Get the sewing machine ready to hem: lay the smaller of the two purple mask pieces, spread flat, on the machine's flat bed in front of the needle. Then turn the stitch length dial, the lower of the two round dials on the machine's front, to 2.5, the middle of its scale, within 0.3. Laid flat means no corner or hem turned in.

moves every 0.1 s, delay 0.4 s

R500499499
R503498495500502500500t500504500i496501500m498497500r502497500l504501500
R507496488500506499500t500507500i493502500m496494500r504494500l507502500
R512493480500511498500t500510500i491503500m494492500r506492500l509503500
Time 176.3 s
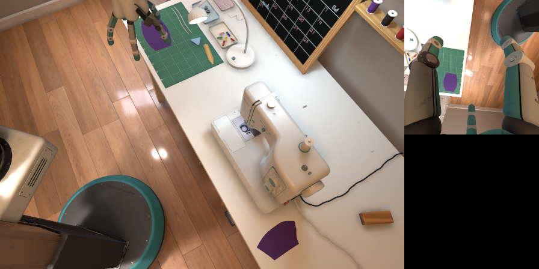C566 R450661410500600500404500529158t500410647i585472647m553573647r447573647l415472647e398547338

R517490474500514497500t500510500i491503500m494492500r506492500l509503500
R520489469500516496500t500509500i490503500m494492500r506492500l510503500
R521489467500518496500t500506500i490504500m494491500r506491500l510504500
R522489466500519496500t500505500i490504500m494491500r506491500l510504500
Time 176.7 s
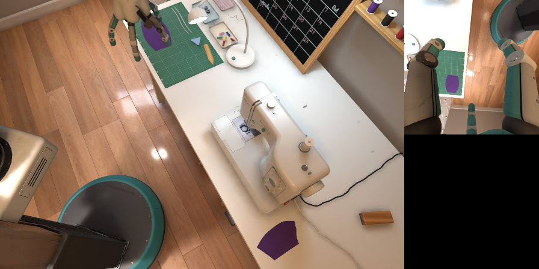C566 R452660407501600500406501534152t500416647i580474647m550568647r450568647l420474647e398546337

R522489467500519496500t500505500i490503500m494491500r506491500l510504500
R522488467500518496500t500506500i490503500m493491500r507491500l510503500
R521489467500518496500t500507500i489503500m493491500r507491500l511503500
R520489468500519496500t500508500i489503500m493491500r507491500l511503500
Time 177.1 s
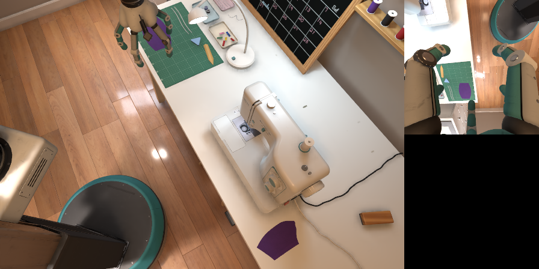C566 R461655394506600499418505557128t500427647i568478647m542558647r458558647l432478647e397543330

R520489469500519496500t500509500i489504500m493491500r507491500l511503500
R520489470500518495500t500509500i489504500m493491500r507491500l511504500
R519490471500518495500t500509500i489504500m493491500r507491500l511504500
R518490471501519496500t500509500i489504500m493490500r507490500l511504500
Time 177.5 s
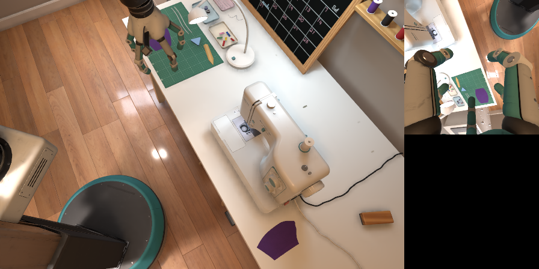C566 R470651380511599498437509577105t500434647i556482647m534547647r466547647l444482647e396540323

R519490470501519496500t500510500i489504500m493490500r507490500l511504500
R520490469500518495500t500510500i489503500m496494500r504494500l511503500
R521489469500518495500t500511499i494502499m497495499r503495499l506502499
R521488468501518495500t500511499i496501499m497496499r503496499l504501499
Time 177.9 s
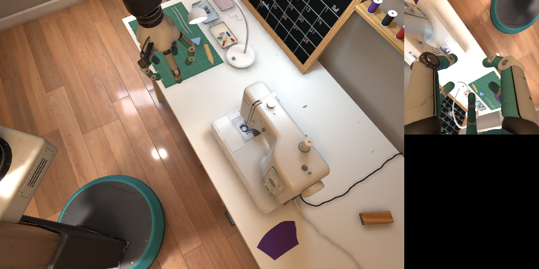C566 R479647368516599495461512591080t500445647i543486647m526536647r474536647l457486647e395539318

R521489468501519495500t500511500
R521489468501518495500t500503499i493502498m496494498r504495498l507502498
R521490469501518495500t500512495i480507491m488483491r512483491l520507491
R521489468501518494500t500502500i500500501m500500501r500500501l500500501
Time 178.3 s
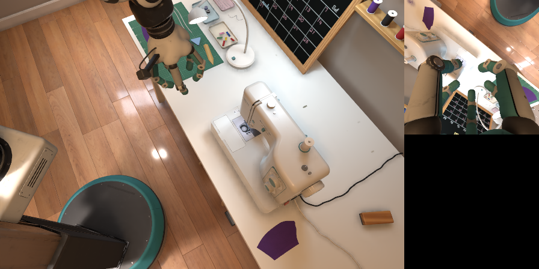C566 R488642355521597491488512599059t500458647i532490647m521528647r479528647l468490647e395538315

R520489468500519494500t500504499i497501499m498498499r502497499l503501499
R520489469501518494500t500511496i489503495m493491495r507491495l511503495
R521489469501518494500t500499501i507498502m504506502r496506502l493498502
R521489469501518494500m506508504r494508504
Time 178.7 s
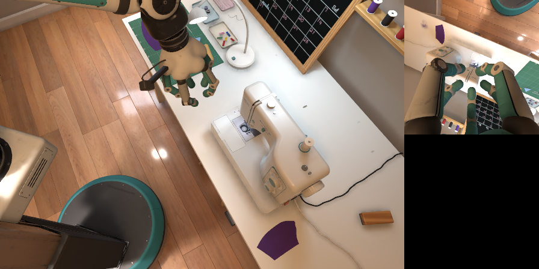C566 R497638341524596487516510598033t500470644i520494642m513518642r487518642l480493642e396538312

R520489469501518494500t500492504
R520490469501518494500i506498502l494498502
R520490469501518494500
R520489469501518493500
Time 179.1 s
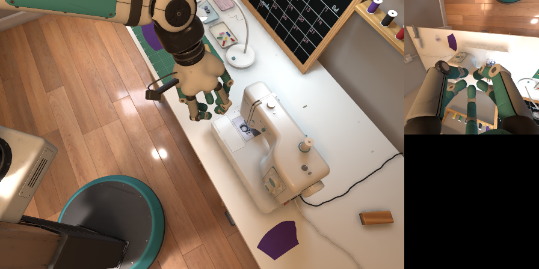C566 R506634328528594481542506590031t500474644i521493643m513518643r487518643l479493643e398538309

R520489469501518493500
R520489470501518493500
R520490471501518493500
R519490471501517493500
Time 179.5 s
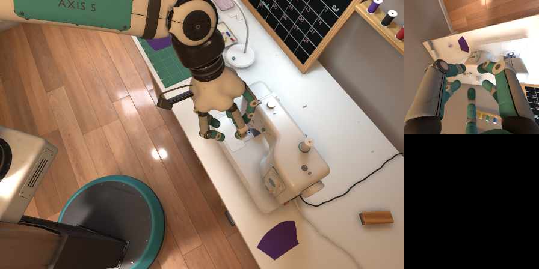C566 R515629315530592475565499576047t500468647i530490646m518525647r482525647l470490646e402540308

R518490472501517493500
R517490473501518492500
R517490473501518492500
R518490473501517492500
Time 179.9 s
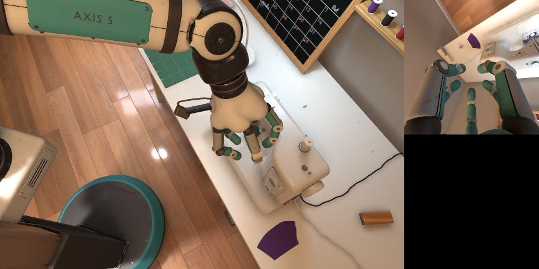C566 R524625302532590469582491556047t500468647i530490646m519526647r481525647l470490646e407541306

R518490472501517492500
R519490471500517492500
R519489471500517491500
R519490471501517491500
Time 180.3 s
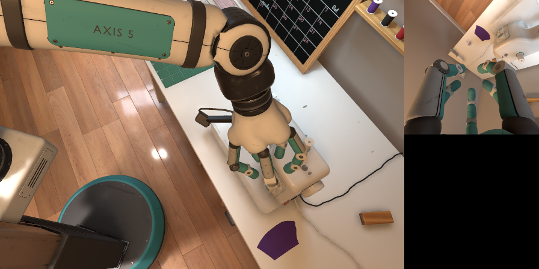C566 R533621290532587462592480533047t500468647i530490646m519526647r481525647l470490646e413544304

R519489470501517491500
R520489470500517491500
R520489471500517491500
R518490472500516491500
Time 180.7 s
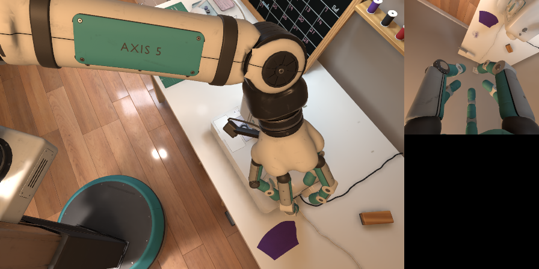C566 R541617277532584455595469508047t500468647i530490646m519526647r481525647l470490646e420548302

R517491474500514492500
R513492479500512493500
R509494484500509495500
R505496491500505497500
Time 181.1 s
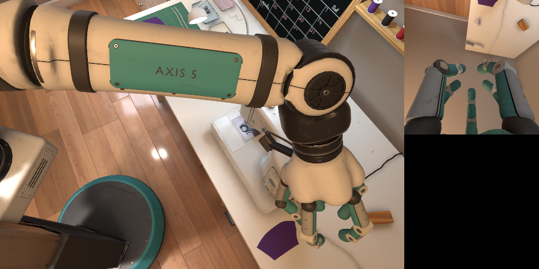C566 R550613264530580448589457484047t500468647i530490646m519526647r481525647l470490646e429555299

R501498497
hold
hold
hold
